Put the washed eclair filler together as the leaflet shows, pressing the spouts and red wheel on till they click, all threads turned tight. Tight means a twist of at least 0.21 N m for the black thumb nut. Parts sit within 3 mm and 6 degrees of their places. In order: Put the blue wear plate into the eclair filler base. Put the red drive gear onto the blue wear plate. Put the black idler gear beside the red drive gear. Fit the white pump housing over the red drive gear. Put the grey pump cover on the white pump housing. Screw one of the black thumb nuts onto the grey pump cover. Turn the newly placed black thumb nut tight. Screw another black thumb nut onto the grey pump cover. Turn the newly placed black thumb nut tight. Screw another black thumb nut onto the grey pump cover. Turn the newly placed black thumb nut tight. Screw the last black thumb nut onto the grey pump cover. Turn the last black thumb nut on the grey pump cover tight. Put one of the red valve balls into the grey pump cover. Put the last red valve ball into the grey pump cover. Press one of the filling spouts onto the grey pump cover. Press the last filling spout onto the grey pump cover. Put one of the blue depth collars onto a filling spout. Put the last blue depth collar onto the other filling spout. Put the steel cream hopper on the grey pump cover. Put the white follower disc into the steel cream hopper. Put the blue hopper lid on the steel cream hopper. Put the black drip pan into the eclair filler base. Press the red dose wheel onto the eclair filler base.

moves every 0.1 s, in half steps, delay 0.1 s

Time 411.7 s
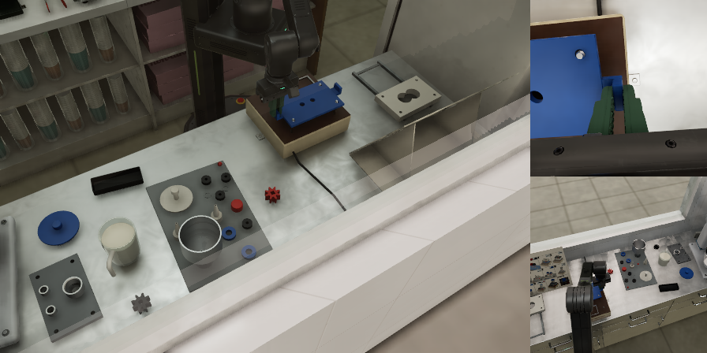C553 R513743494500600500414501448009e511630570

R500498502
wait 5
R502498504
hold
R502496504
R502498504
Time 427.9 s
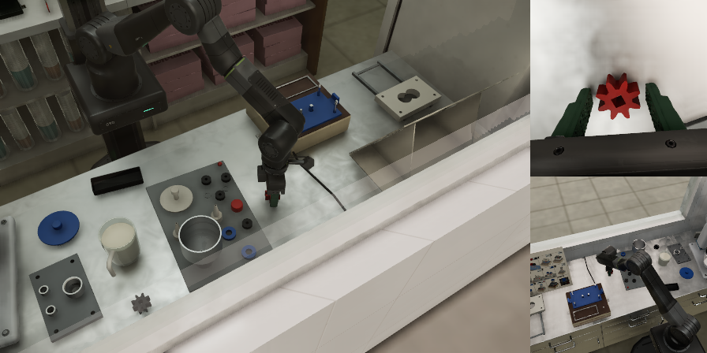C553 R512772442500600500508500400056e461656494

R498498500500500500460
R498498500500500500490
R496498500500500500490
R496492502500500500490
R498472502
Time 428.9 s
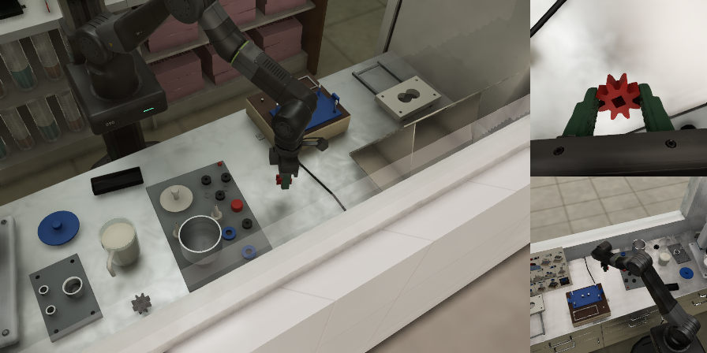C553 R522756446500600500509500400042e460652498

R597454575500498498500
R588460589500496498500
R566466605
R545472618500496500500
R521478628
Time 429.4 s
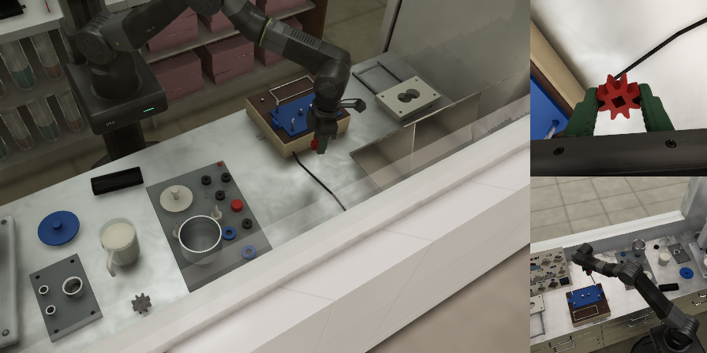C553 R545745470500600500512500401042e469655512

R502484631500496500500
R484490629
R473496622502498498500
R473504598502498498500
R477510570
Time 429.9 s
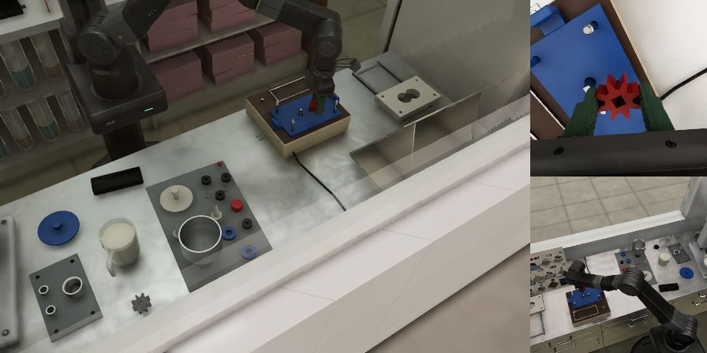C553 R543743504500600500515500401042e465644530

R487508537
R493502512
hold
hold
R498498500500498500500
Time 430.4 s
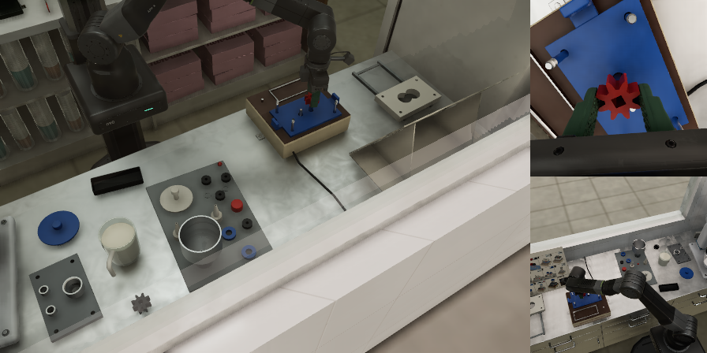C553 R541744511500600500515500401042e463641535

R498502500
R498508500
R498510500
R498508500
R498508500
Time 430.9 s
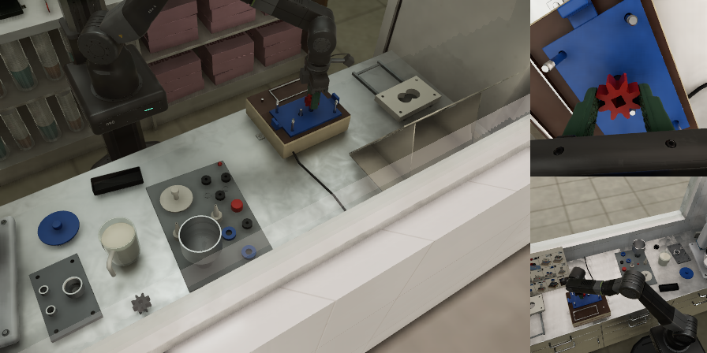C553 R541746511500600500516500401042e464642534

R498510500
R498510500
R496508502
R496508502
R498508500
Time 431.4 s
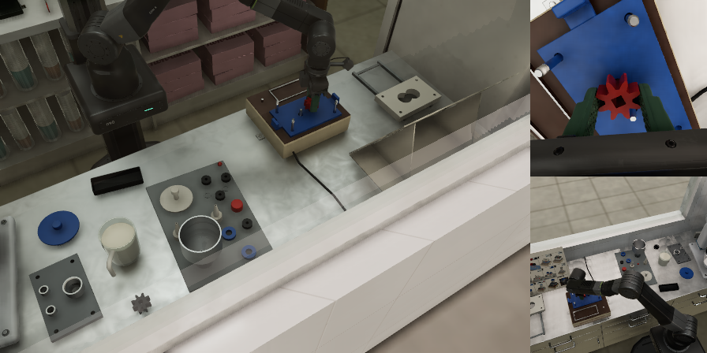C553 R541749511500600500516500401042e465643534

R498510500
R498510500
R498508502
R498506502
R498504500
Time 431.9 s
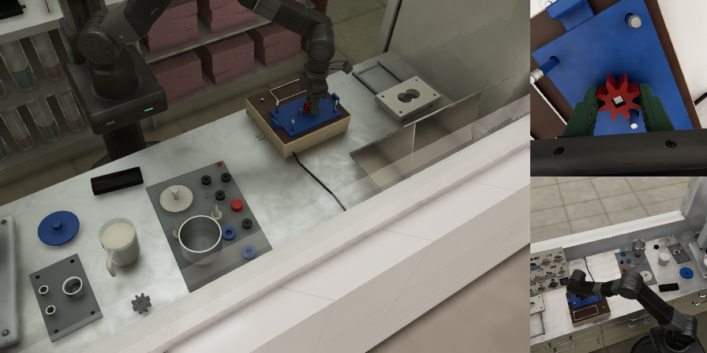C553 R541752511500600500516500401042e466645534

R498504500
R498502500
hold
hold
R498498500
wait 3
R498498500500500500514
hold
hold
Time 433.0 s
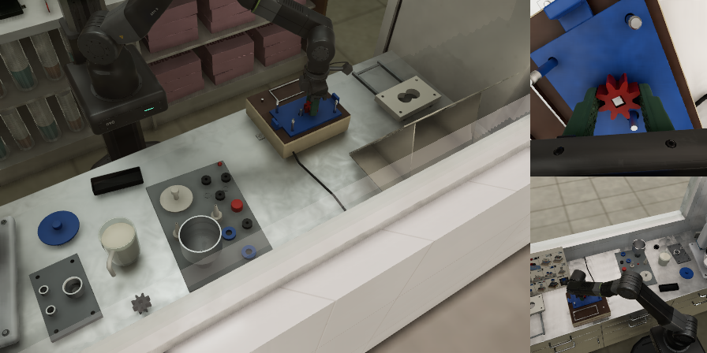C553 R541753511500600500516500401042e466645534

hold
hold
hold
R498490502
R498468502
R494444498
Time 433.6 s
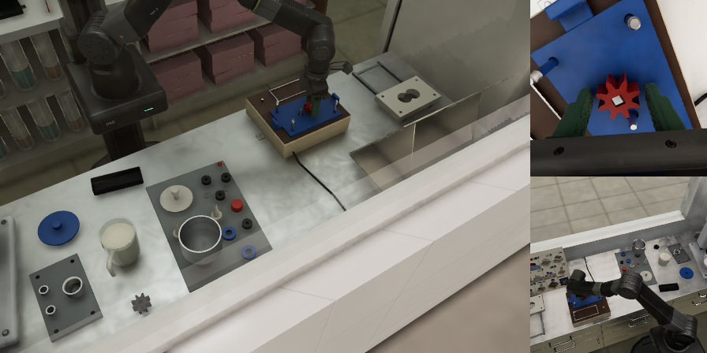C553 R542752511500600500516500401056e466645534

R483428483
R469422462500498500500
R449428432500496500500
R433440409500496500500
R425452396500496500500
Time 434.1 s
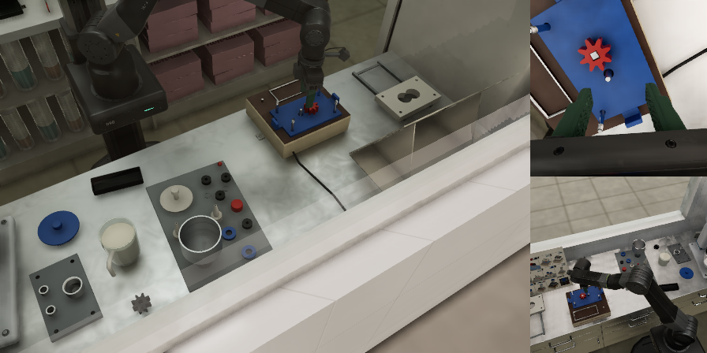C553 R534733500500600500518500402056e457636531

R424460394
R422464394500496502500
R422468394
R420474394498496500500
R420478392498496500500
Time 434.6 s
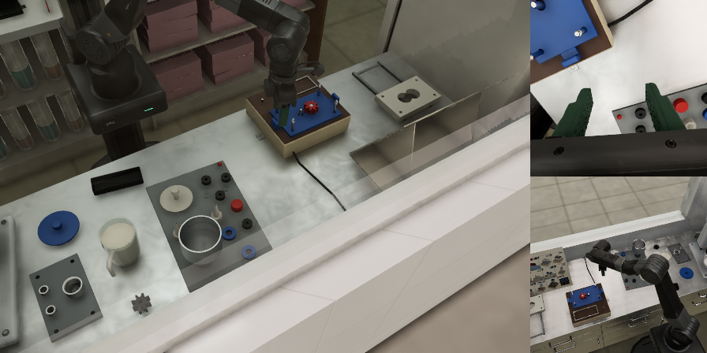C553 R513723470500600501521501402056e443628519

R420480392500496500500
R420482390500496500500
R420486390498494502500
R420490392
R420494392500496500500
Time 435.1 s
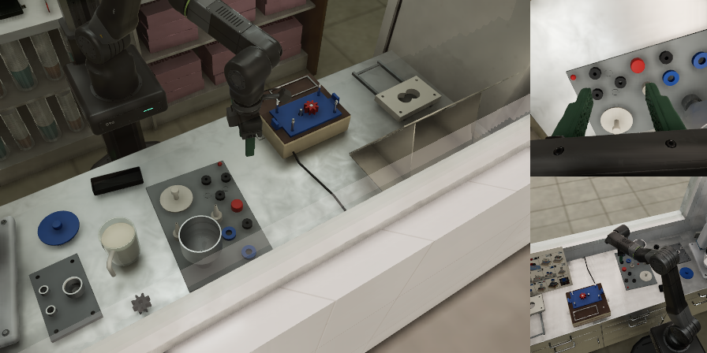C553 R492719440500600500526500403056e434627506

R420496392500496500500
R420500390498496500500
R420504392498496500500
R420508392498496500500
R422512392498496500500
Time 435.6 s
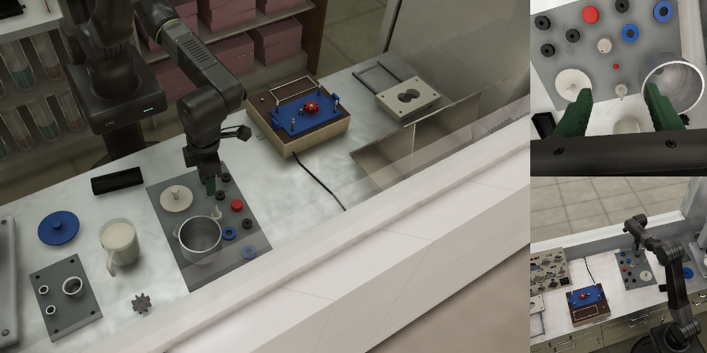C553 R470719410500600500529500404056e429632490

R422520392500496502500
R424526394500496502500
R423536396498496500500
R425544400498496500500
R429558405498496500500
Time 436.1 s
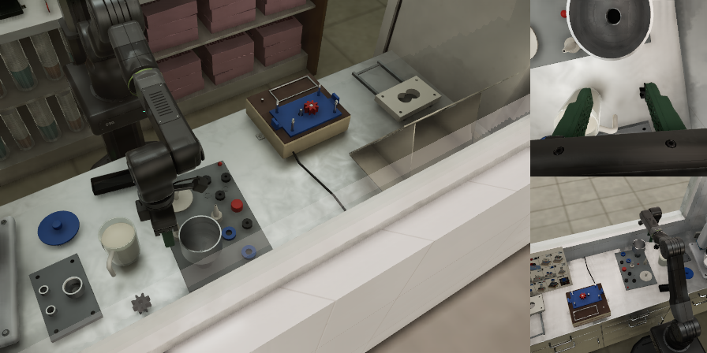C553 R451726383500600500533501406056e424646469

R438574413498496500500
R447592428
R462600447498498500500
R478590470
R493566489
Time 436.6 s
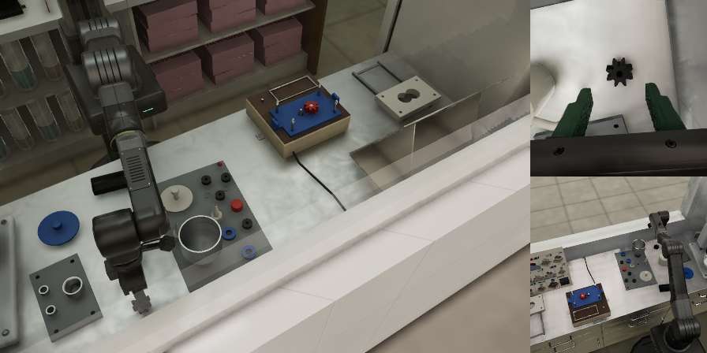C553 R435750361500600500536500407056e419669451

R498532500
hold
R500496502500500500500
hold
hold
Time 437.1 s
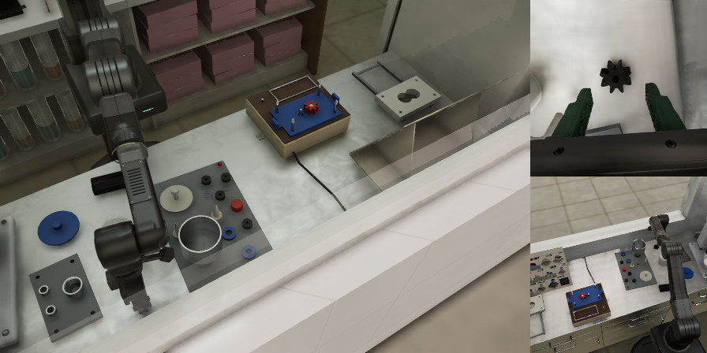C553 R434757360500600500536500407056e419674448

hold
R502498504
R504498504
R504496504
hold
R500498504
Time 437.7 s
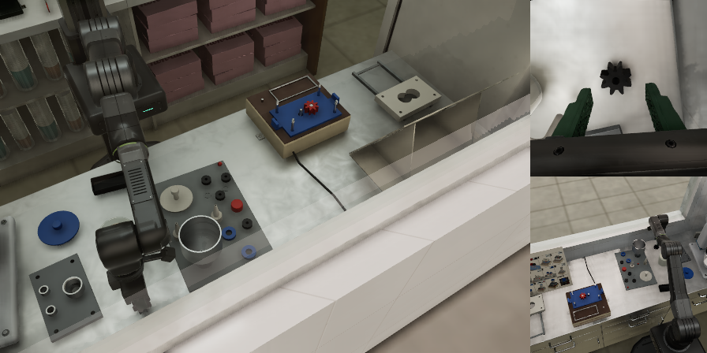C553 R435756360500600500536500407056e419674448

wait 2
R494516504500502500500
R490536505500504500500
R490556505
R496560504
R500552504
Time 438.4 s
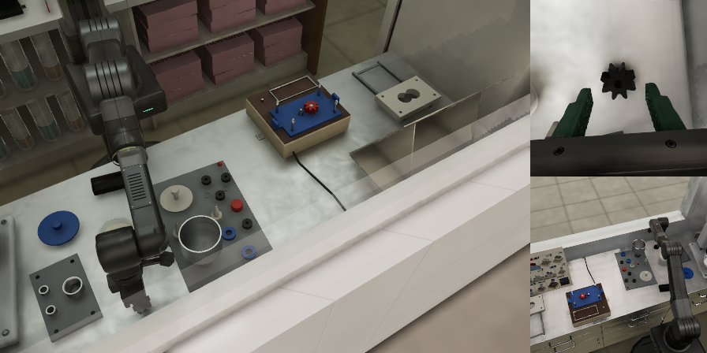C553 R433764360500600500534500406056e419676447

R500534502
R500516502
hold
hold
R500498502500500500460
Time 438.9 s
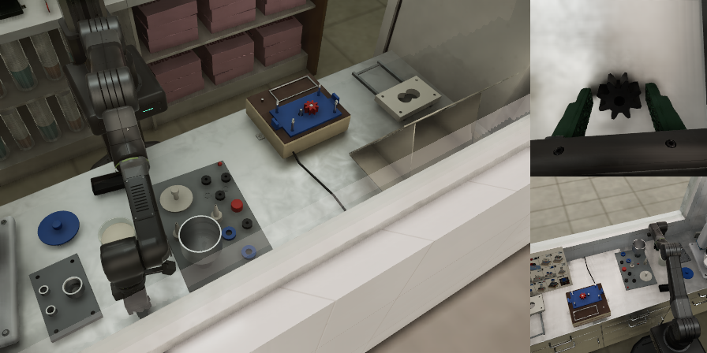C553 R433773360500600500534500406056e419680446

R500498502500500500460
R500498502498500500460
hold
R502498504500500500460
R500498504502500500490
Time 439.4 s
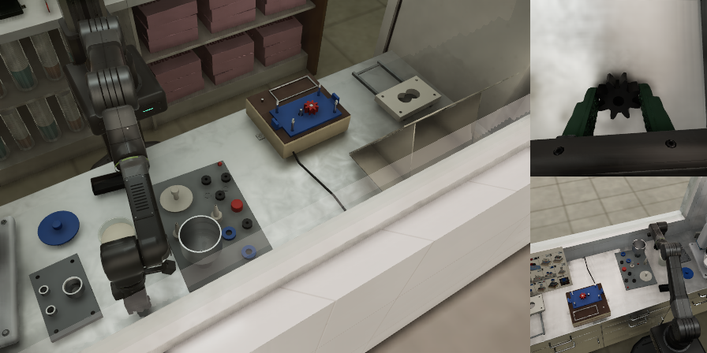C553 R433772360500600499534499406042e419679446

R500494502500500500490
R500472502500500500490
R502444504
R505410510
R513388519
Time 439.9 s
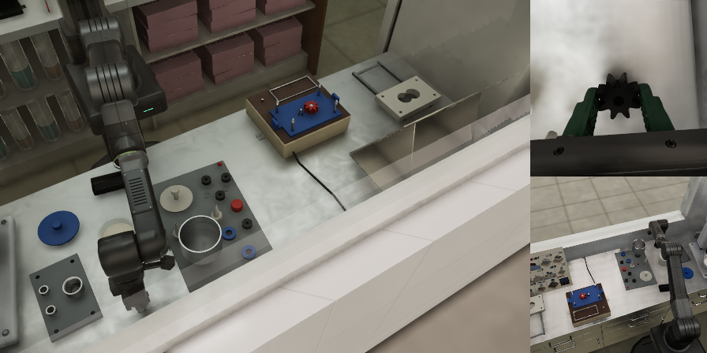C553 R433765361500600500534500406042e419677447

R523380536
R534386553500498502500
R545396567
R554408580500496500500
R562424591
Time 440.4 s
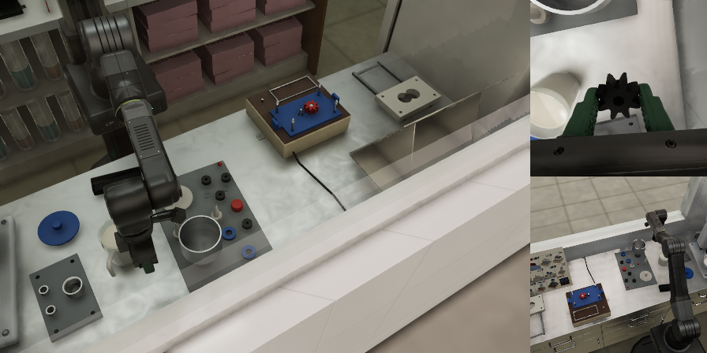C553 R442735374499600499536500407042e421656460

R567438597502496500500
R569450601502496500500
R570460605502496500500
R572468608500496500500
R574476608500496500500
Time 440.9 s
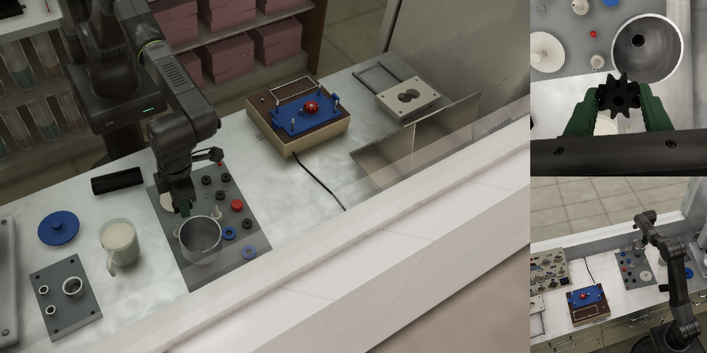C553 R461720400499600500539500408042e425637480

R574482610502496500500
R574488610502496500500
R574494610500496498500
R574500610500496498500
R572504610500496500500
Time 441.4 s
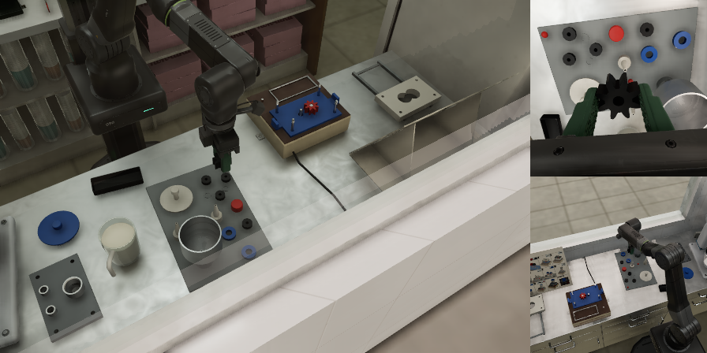C553 R479717427499600500542500409042e429627499

R572508610502496500500
R572512608502494500500
R572514608
R572518608500496498500
R572522608500496498500
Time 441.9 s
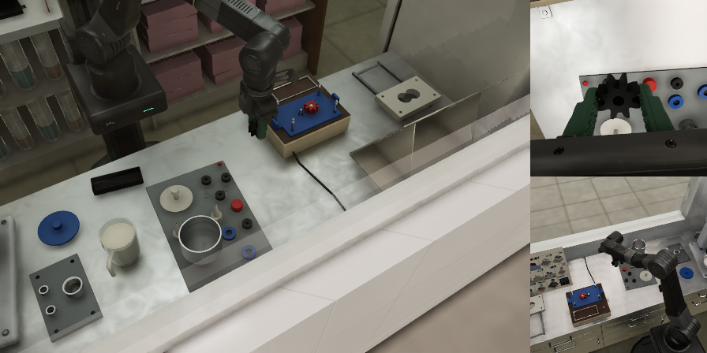C553 R502721460499600500546500411042e436625513

R570526605500496498500
R570532605502496500500
R569538603502496500500
R567542601500496498500
R563550597500496498500
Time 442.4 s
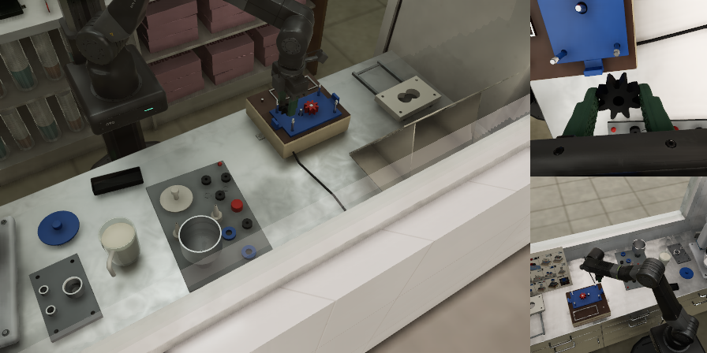C553 R522730488499600500549500413042e447629524

R558558588500496498500
R541560563
R523552538502498498500
R509530517
hold
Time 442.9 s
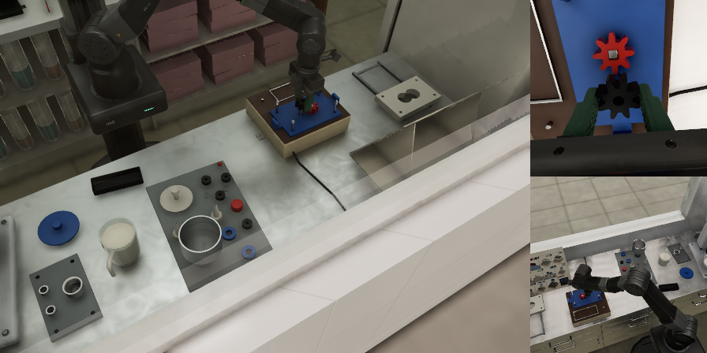C553 R534745506499600500552500415042e459638532

R496498500
R496498500
hold
hold
R496498500
R494498500
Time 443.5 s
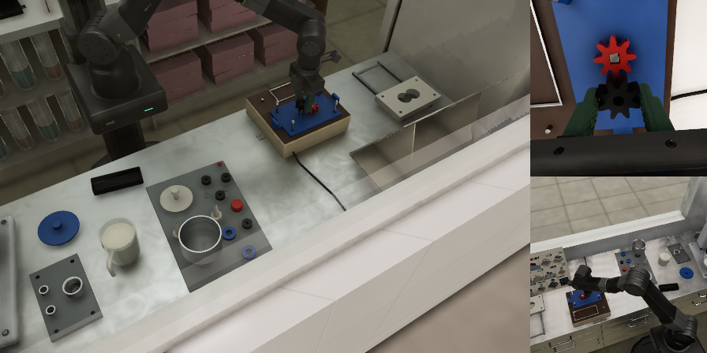C553 R534745506500600500552500415042e459638532

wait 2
R498498500
hold
R496500500
R494502500
R494506502
R496508502
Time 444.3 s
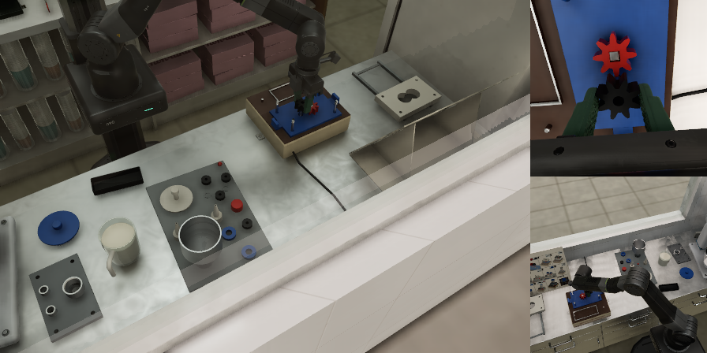C553 R533746506500600500552500415042e459638532

R496510500
R496510500
R498510500
R498510500
R498510502
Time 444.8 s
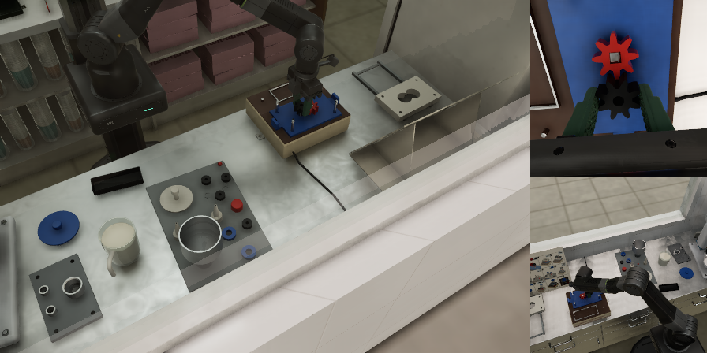C553 R533749506500600500552500415042e460639532

R498508500498498500500
R498508500
R496508500500500500500
R496508500
R498506500
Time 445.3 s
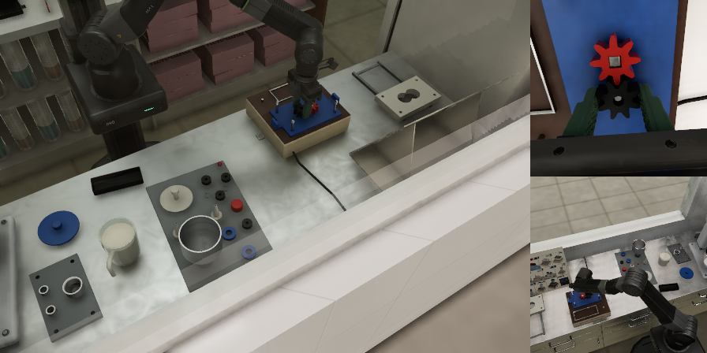C553 R533752506499600500552500415042e462640532

R498504500
R498502500
hold
R498502500
hold
hold
R498498500
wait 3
R498498500500500500519
hold
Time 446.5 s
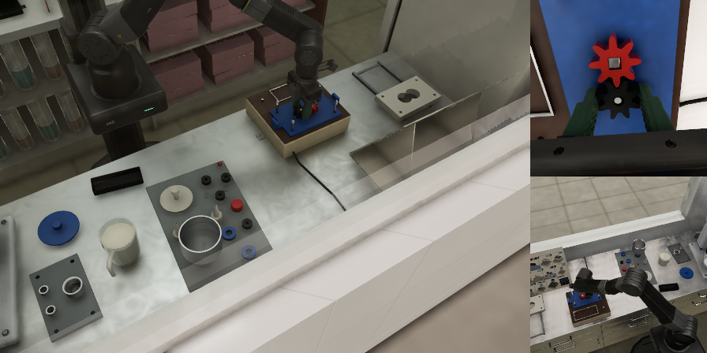C553 R533753506499600500552500415042e462641532

hold
hold
hold
R496482502
R498460502
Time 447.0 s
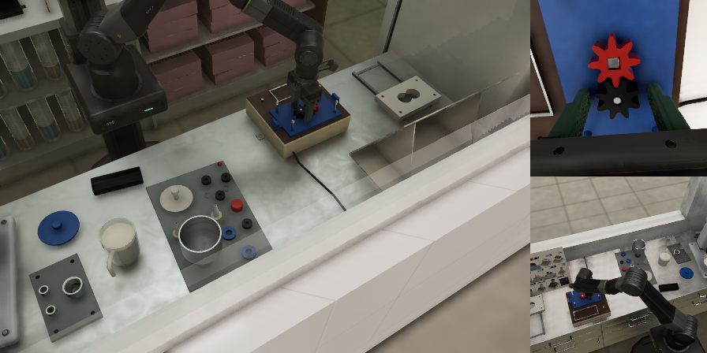C553 R533753506499600500552500415061e462641532

R504432502
R512410505
R533406508
R553414512
R555438512500498500500
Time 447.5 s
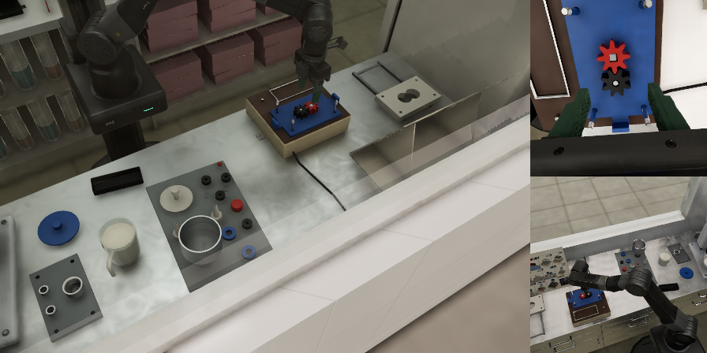C553 R539732507500600500552500415061e457636533

R545460511
R526480506
R508492503
hold
hold
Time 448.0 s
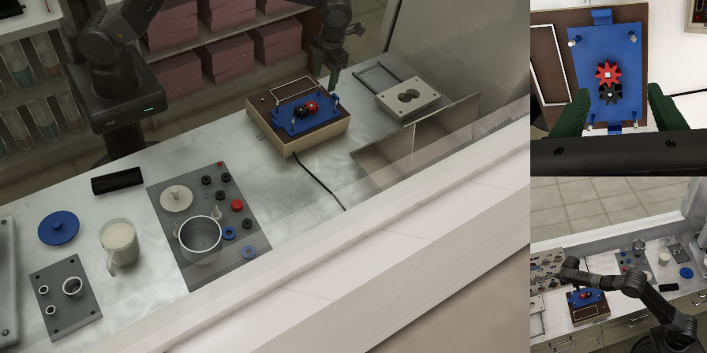C553 R547725509499600500553500415061e462641534

hold
B500505500
B500516501
B500528501
B500539501
B500548502
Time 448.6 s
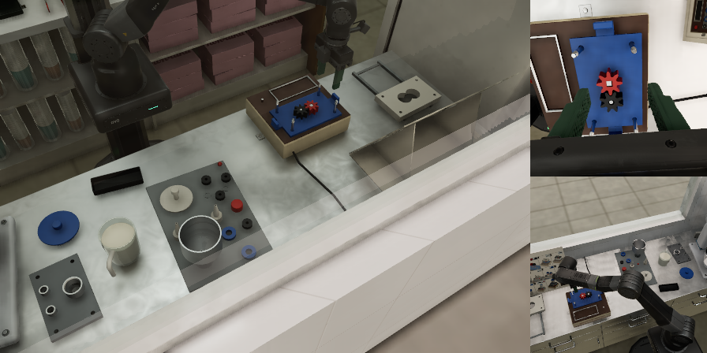C553 R552725512500600500553500415061e467641537

B500555503
B500560502
B500562502
R496498500 B500562503
B500560503
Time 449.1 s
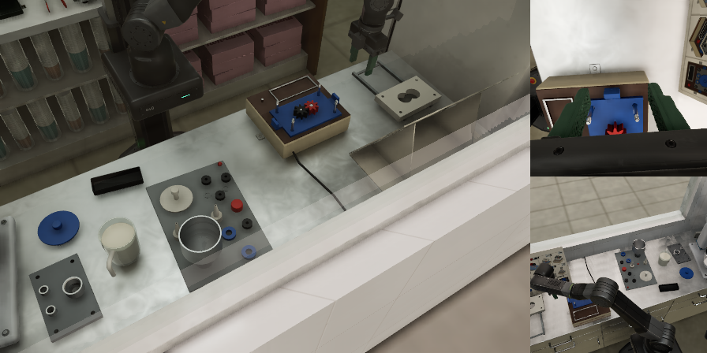C553 R579725529499600500554500416061e493641553

B500556502
B500549502
B501541501
B501530501
B500518501
